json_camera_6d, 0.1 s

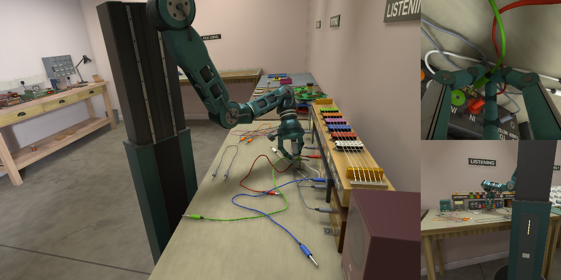R 320 67 948, 21 90 38, 5 -40 91, 6, tips 0 -18 153, 6 3 148, -8 5 149. Base. Camera 505, -10 -92 -38
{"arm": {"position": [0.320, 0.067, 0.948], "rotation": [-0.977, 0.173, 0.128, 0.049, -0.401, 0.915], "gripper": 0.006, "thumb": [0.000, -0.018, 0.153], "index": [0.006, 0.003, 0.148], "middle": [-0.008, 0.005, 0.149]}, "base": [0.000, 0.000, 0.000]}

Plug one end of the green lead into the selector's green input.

{"arm": {"position": [0.322, 0.069, 0.947], "rotation": [-0.977, 0.160, 0.144, 0.069, -0.403, 0.913], "gripper": 0.000, "thumb": [0.000, -0.001, 0.145], "index": [-0.003, -0.002, 0.142], "middle": [0.003, -0.002, 0.142]}, "base": [0.000, 0.000, 0.000]}
